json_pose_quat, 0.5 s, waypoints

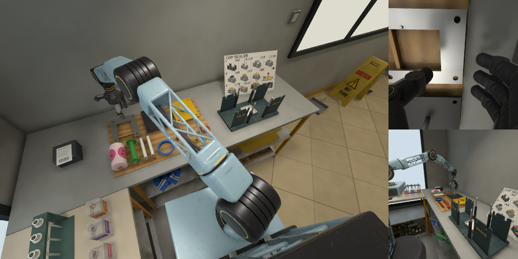R 862 388 108, -1 -1 -100, 100 3 -1, 66, tips 0 -45 176, 30 44 178, 0 44 178, -30 43 178. Base. Head -19 53. Camera 11 181 887, 57 -20 -80, -33 -94 0
{"arm": {"position": [0.862, 0.388, 0.108], "rotation": [0.001, -0.696, -0.718, 0.006], "gripper": 0.066, "thumb": [0.000, -0.045, 0.176], "index": [0.030, 0.044, 0.178], "middle": [0.000, 0.044, 0.178], "ring": [-0.030, 0.043, 0.178]}, "base": [0.000, 0.000, 0.000], "head": [-0.334, 0.927]}

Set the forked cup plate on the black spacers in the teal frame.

{"arm": {"position": [0.866, 0.402, 0.069], "rotation": [0.001, -0.687, -0.727, 0.005], "gripper": 0.065, "middle": [0.000, 0.043, 0.178], "ring": [-0.030, 0.044, 0.178]}}
